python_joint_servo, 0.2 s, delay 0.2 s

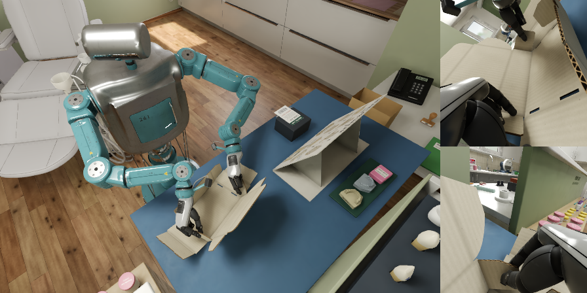R joints 85 13 -80 74 23 -94 133, 691 -119 57, 51 15 -85, 40 -91 9, 0, tips 15 39 124, 17 50 125, 6 45 63. L joints 74 40 -74 103 30 -50 31, 618 118 27, 42 5 -91, -73 62 -30, 32, tips 13 -13 123, 15 -77 125, 6 -44 70. Torso joints 256. Base. Camera 1011 -197 898, -54 33 -77, 58 81 -6
right.servo_j([1.484, 0.235, -1.398, 1.299, 0.402, -1.636, 2.315])
right.gripper.move(0.000)
right.move_thumb(0.015, 0.039, 0.124)
right.move_index(0.017, 0.050, 0.125)
right.move_middle(0.006, 0.045, 0.063)
left.servo_j([1.287, 0.698, -1.296, 1.806, 0.515, -0.873, 0.540])
left.gripper.move(0.032)
left.move_thumb(0.013, -0.013, 0.123)
left.move_index(0.015, -0.077, 0.125)
left.move_middle(0.006, -0.044, 0.070)
torso.move(0.256)
base.move(0.000, 0.000, 0.000)

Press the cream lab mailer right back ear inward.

right.servo_j([1.470, 0.142, -1.336, 1.184, 0.426, -1.709, 2.411])
right.move_thumb(0.019, 0.069, 0.110)
right.move_index(0.022, 0.022, 0.110)
left.servo_j([1.286, 0.698, -1.295, 1.806, 0.512, -0.871, 0.542])
left.gripper.move(0.053)
left.move_thumb(0.016, 0.001, 0.124)
left.move_index(0.015, -0.091, 0.125)
left.move_middle(0.006, -0.044, 0.075)
